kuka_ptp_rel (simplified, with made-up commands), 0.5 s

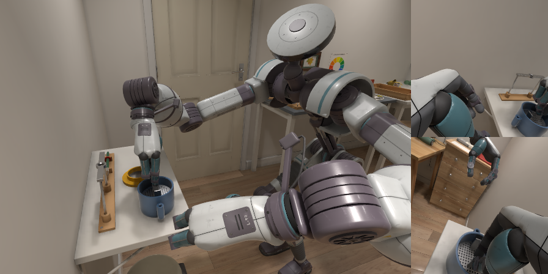R joints 107 4 -49 77 71 -85 -15, 800 212 964, -1 3 -100, 25 97 2, 0, tips 22 49 152, 25 67 154, 9 56 79. L joints 81 75 -29 93 110 -61 23, 756 464 1014, 1 -70 -71, -100 -2 0, 36, tips 21 -30 154, 30 -86 155, 6 -86 155. Torso joints 292. Base. Camera 878 785 1352, -34 -84 -42, -93 38 1

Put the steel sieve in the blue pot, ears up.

R: PTP_REL {A1 -0.81, A2 0.15, A3 -0.26, A4 0.18, A5 -0.39, A6 0.56, A7 -0.29}
